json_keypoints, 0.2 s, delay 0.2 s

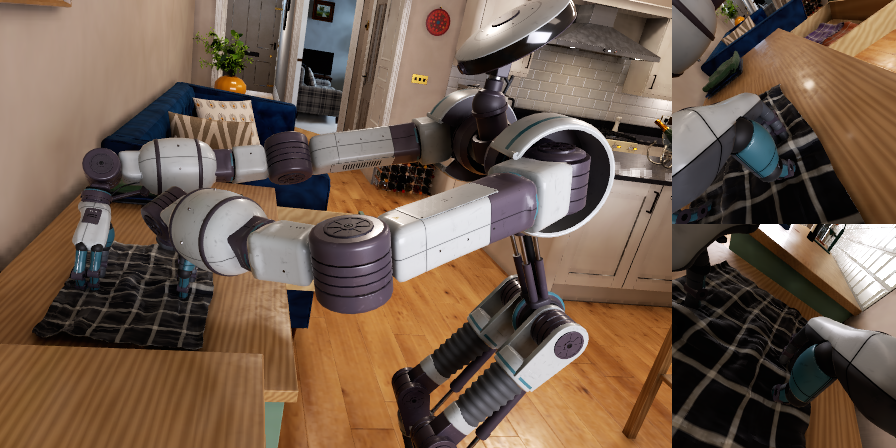R 954 -29 841, 1 0 -100, 6 100 0, 39, tips 22 26 154, 30 87 155, 6 84 154. L 755 -19 841, -1 0 -100, 3 100 0, 37, tips 21 -28 154, 30 -86 155, 6 -85 154. Base. Camera 659 1045 1436, -20 -91 -35, -98 16 15
{"right": {"points": [952.2, -29.2, 960.8, 951.8, -58.7, 840.8, 955.3, 0.2, 840.8], "thumb": [21.6, 26.2, 153.7], "index": [29.8, 87.4, 154.7], "middle": [5.8, 83.7, 154.4]}, "left": {"points": [755.5, -19.4, 960.8, 755.4, 9.7, 841.0, 753.8, -47.4, 840.7], "thumb": [20.8, -27.9, 153.8], "index": [29.5, -86.3, 155.1], "middle": [6.2, -84.7, 154.4]}, "base": [0.0, 0.0, 0.000]}

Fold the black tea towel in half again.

{"right": {"points": [952.3, -29.1, 954.8, 952.2, -50.8, 834.8, 954.8, -7.8, 834.8], "thumb": [21.6, 34.4, 152.8], "index": [29.7, 79.6, 154.7], "middle": [5.9, 75.7, 154.5]}, "left": {"points": [756.2, -18.7, 955.5, 755.6, 3.3, 835.7, 754.4, -39.0, 835.4], "thumb": [21.8, -35.0, 153.7], "index": [29.5, -78.1, 154.4], "middle": [6.3, -76.5, 154.3]}}
